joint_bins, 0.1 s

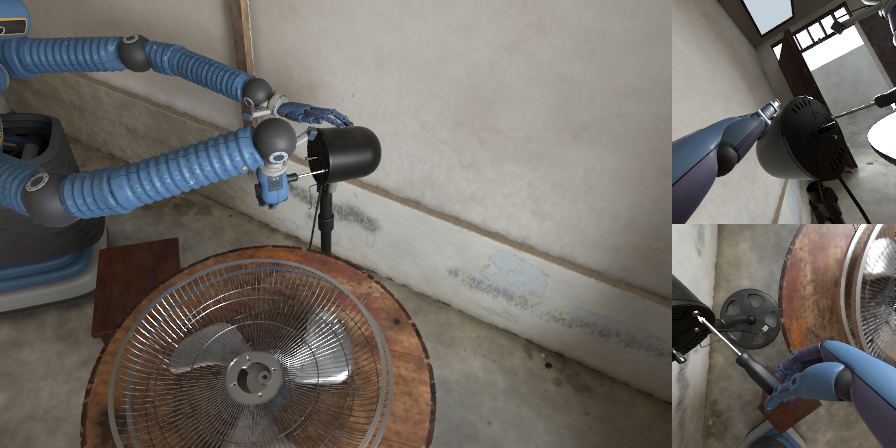R joints 140 52 -92 45 107 -113 81, 886 -620 852, -12 81 -58, 5 -57 -82, 20, tips 14 28 144, 25 63 144, 7 63 144, -11 50 136. L joints 128 -16 -94 36 86 -11 33, 1049 -469 809, 31 -67 -68, -67 36 -65, 18, tips 62 -120 84, 32 -152 120, -15 -155 126, -22 -144 125. Torso joints 11. Camera 766 -1476 1616, 23 65 -73, 96 -29 5

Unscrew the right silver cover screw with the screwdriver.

128 128 128 128 128 128 128 10 128 128 128 128 128 128 128 128 128 128 128 128 128 128 128 128 128 128 128 7 128 128 128 128 128 128 128 128 128 128 128 128 128
